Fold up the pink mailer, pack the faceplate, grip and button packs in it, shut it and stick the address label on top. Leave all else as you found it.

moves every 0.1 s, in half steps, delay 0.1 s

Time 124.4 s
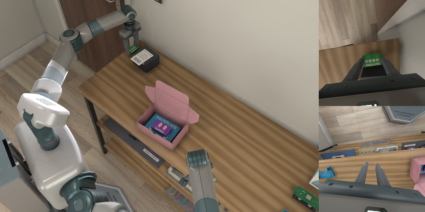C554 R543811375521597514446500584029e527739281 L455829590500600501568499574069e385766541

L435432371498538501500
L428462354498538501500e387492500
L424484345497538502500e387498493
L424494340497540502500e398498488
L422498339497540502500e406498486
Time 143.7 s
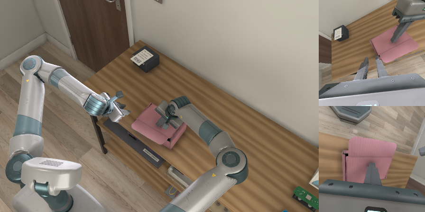C554 R494818450466590525427457554000e557742359 L458795455533581548559522422027e366742470

R518440523 L542460475525530514510e556458495
R521442527 L547462476524530512500e557458490
R535448539500500500521 L551464475524530512511e559464490
R562454556 L556466474524530512500
R587474570500500500540 L562470473524530512511
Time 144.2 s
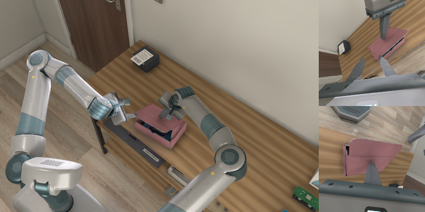C554 R499807455466591525427458554000e555738360 L466787451536576554538541417057e377733469

R602510576500500500528 L568476472524528510500
R599548570500500500535 L573480474522524510510
R587584560 L573484474522522508500
R562610542502500498515 L573486474522522508510
R529630517 L573486474522524508500
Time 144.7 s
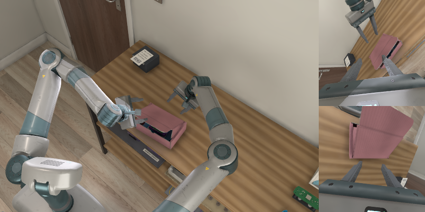C554 R517810470465590524427457554075e550746368 L480782446540570558519556419078e392728465

R506620501 L563486475517520507500
R495580495 L542490483
R495538495 L521494490506506501500
hold
hold
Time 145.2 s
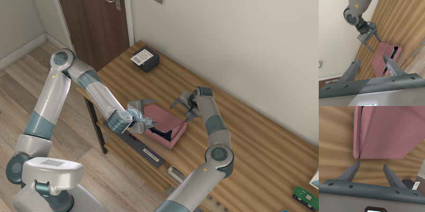C554 R520830472466591525427458553089e549758370 L491781442544566561507565424088e403726462

L498498498
hold
R492502499 L493508497506500497500
R475510498500498500500 L479532495515496491500e517520503
R465516496500496500500 L475548494520496486500e527528502
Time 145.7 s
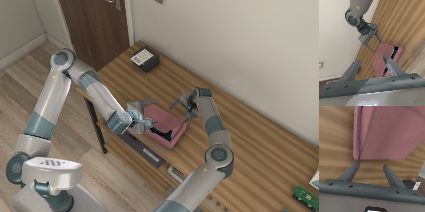C554 R520830472466591525427458553089e549758370 L490781442545564562507566426088e403726462

R468516491 L481550497518496487500e527524502
R478510488 L491546497e524512496
L493544493e518504497
L492546489500500500500e518512497
L494550489496500503500e513524504
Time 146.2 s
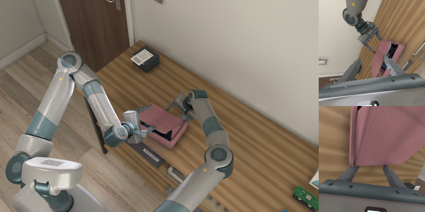C554 R515833471466591525426458552090e549759370 L487791441548555568513572432087e408729462

L497554494e515538506
L502556500500498500500e518544509
L505550505e517542507
L506536509504498497500e513532504
hold
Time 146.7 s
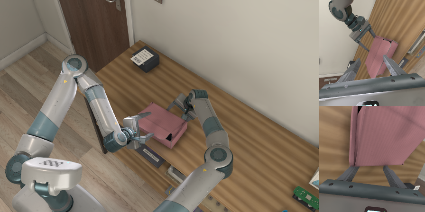C554 R516833471466591525426458552090e549759370 L486801439547558566511571430088e411734462

hold
hold
hold
hold
hold
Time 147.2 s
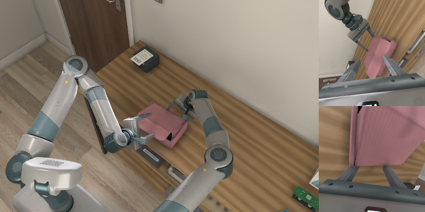C554 R516833471466591525426458552090e549759370 L486803439547558566511570430088e412735462

hold
hold
hold
hold
hold
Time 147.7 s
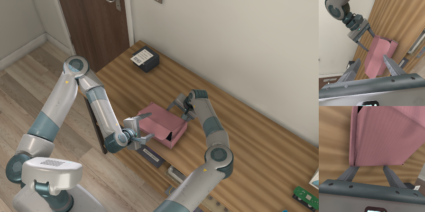C554 R516833471466591525426458552090e549759370 L486803440547558566511571430088e412736462

hold
hold
hold
L505502507504500497500
L508508509
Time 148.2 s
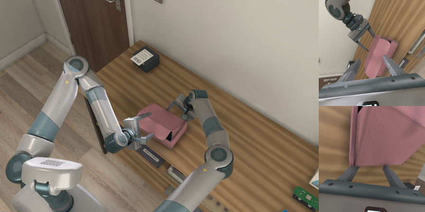C554 R515833471466591525426458552090e549759370 L486803440547557567512571431088e412736462

L513510514505500495500
L515510518
L513506516
hold
hold
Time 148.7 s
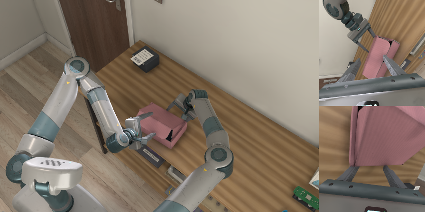C554 R515833471466591525426458552090e549759370 L488805442549556567512572432088e412738463

hold
hold
L505506507511498492500
L508516511516498487500
L513524518516498489500
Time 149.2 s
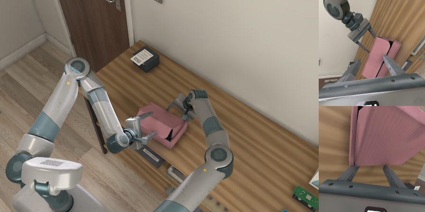C554 R515833471466591525426458552090e549759370 L488805443549553569514573433088e412738463

L518524523511500492500
L518520525
L516514524
L511506516
L506502511
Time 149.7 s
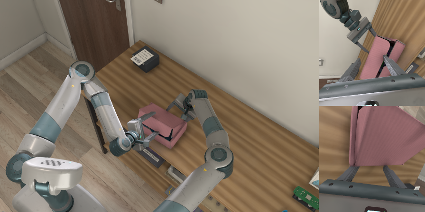C554 R515833471466591524425458552090e549759370 L492810447552547571517576438088e414744463

L503500506
hold
hold
hold
L502510502478498516500e478478504
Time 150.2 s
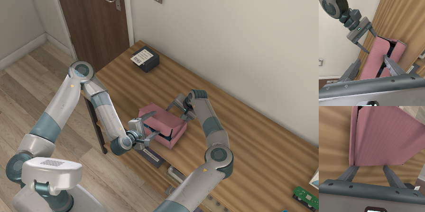C554 R515833471466591525426458552089e549759370 L492810448552547571517576438088e414745464

L505522503457498532493
L507526507439498545500
L509526507433500548494
L511522504440500539500
L508520501452500528500
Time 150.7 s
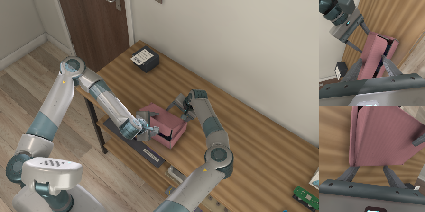C554 R515833471466591525426458552089e549759370 L493815449536577553501556417076e407739465

L503522495458500525500
L497524492458500527497
L492528489454500530504e510516500
L489530486452500530510
L491532485462498525505
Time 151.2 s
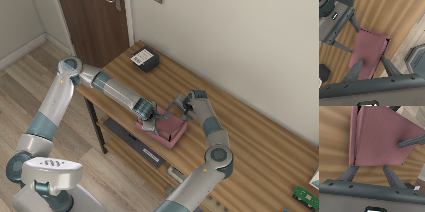C554 R515833471466591525426458552089e549759370 L493820448517595526492528404076e405739466

L492534487472498517500
L494528487
R500498498 L496520490
hold
hold
